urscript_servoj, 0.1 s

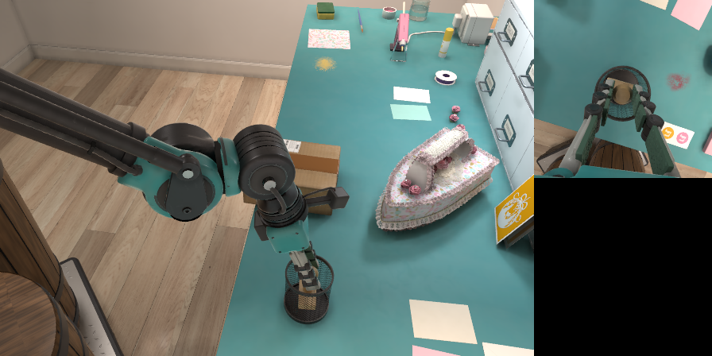R joints -67 23 129 -3 72 -166, 485 561 105, 17 25 -95, 81 -59 -1, 28. Camera 781 265 708, -59 42 -69, 58 82 0
servoj([-1.1646, 0.4084, 2.2552, -0.0609, 1.2642, -2.9025])
rq_move(195)

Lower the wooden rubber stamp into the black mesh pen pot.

servoj([-1.1646, 0.4330, 2.2937, -0.0602, 1.2668, -2.9027])
rq_move(255)
